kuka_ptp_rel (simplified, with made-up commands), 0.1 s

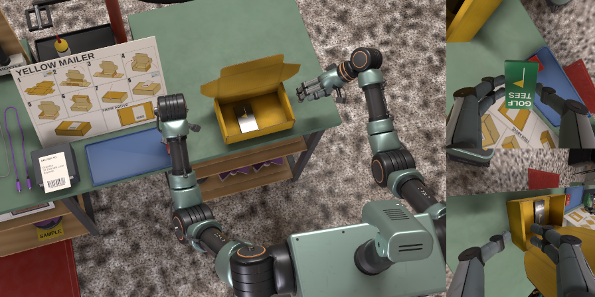R joints 44 -4 62 36 -103 -82, 620 -60 958, -4 62 -79, -5 79 62, 31, tips 0 -24 145, 12 24 147, -12 23 146. L joints 31 20 88 19 -111 -35, 579 362 957, 15 1 -99, -81 57 -12, 45, tips 0 31 145, 12 -31 146, -12 -31 146. Torso joints 751. Base. Camera -72 378 2583, 33 -9 -94, -17 -99 4

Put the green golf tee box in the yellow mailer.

R: PTP_REL {A1 0.02, A2 0.02, A3 -0.05, A4 0.03, A5 0.02, A6 -0.02}
R: GRIP(31.1)
L: PTP_REL {A1 0.96, A2 -3.82, A3 -0.56, A4 -3.95, A5 -0.29, A6 -4.73}
L: GRIP(29.1)
